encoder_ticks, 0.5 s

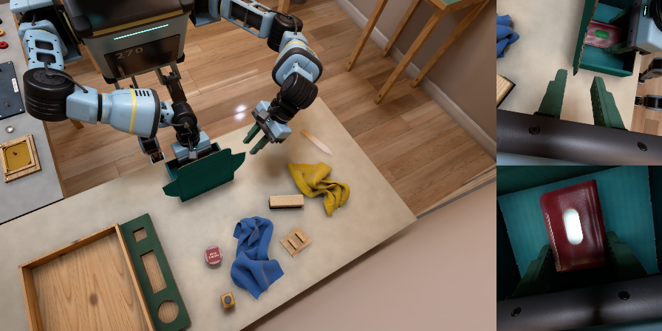R joints 132 8 -117 90 84 -62 84, 558 -1 879, 33 0 -94, 2 -100 0, 62. L joints 118 31 -75 65 112 -84 -54, 633 143 1036, 0 -56 -83, -100 -1 0, 30. Torso joints 395. Base. Camera 986 -113 1738, -38 27 -89, 47 88 7
3548,2136,719,3077,3000,1338,3006,62,3393,2399,1198,2783,3321,1088,1430,30,395,0,0,2048

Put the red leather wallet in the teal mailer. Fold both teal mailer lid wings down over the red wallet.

3552,2138,723,3080,3003,1335,3006,80,3393,2399,1198,2784,3321,1088,1430,30,394,0,0,2048
